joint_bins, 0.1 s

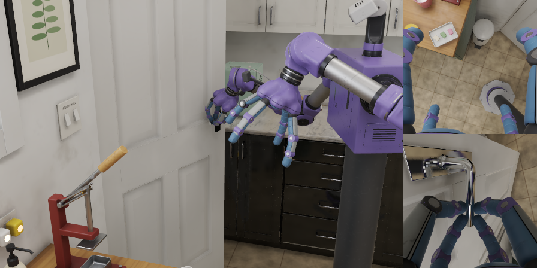R joints 11 41 122 72 -140 -28, 545 -484 1025, 37 -39 -84, 4 91 -40, 19, tips 0 -21 177, 20 2 177, 1 18 176, -17 -2 176. L joints 30 91 129 -123 113 -44, 467 406 1262, 44 0 -90, 63 -72 30, 195, tips 0 110 179, 110 0 179, 0 -110 179, -110 0 179. Camera 639 1608 1716, -1 -94 -34, -100 2 -1

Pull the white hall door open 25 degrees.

128 128 129 130 127 130 6 128 128 128 128 128 128 128 128 128 128 128 128 128 128 128 128 127 128 255 128 128 128 128 128 128 128 128 128 128 128 128
